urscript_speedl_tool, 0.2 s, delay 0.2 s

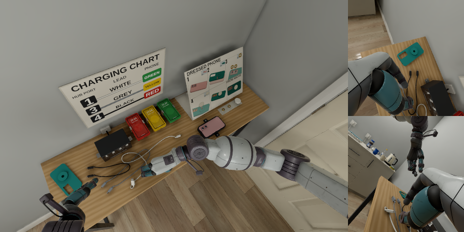R -42 832 189, -55 83 -8, -76 -54 -36, 9, tips 21 37 154, 23 78 155, 9 54 93. L -249 736 120, 30 57 77, 70 -67 23, 12, tips 21 -35 153, 23 -81 155, 9 -54 92. Base. Camera 926, 8 86 51, 100 -9 0

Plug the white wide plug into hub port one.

speedl(in_tool([-0.004, -0.005, -0.002, 0.00, 0.00, 0.00]), a=5) # right
rq_move(236) # right
set_thumb([0.000, 0.000, 0.000]) # right
set_index([0.000, 0.000, 0.000]) # right
set_middle([0.000, 0.000, 0.000]) # right
speedl(in_tool([0.000, 0.000, 0.000, 0.00, 0.00, 0.00]), a=5) # left
rq_move(230) # left
set_thumb([0.000, 0.000, 0.000]) # left
set_index([0.000, 0.000, 0.000]) # left
set_middle([0.000, 0.000, 0.000]) # left
set_base([0.000, 0.000, 0.00])
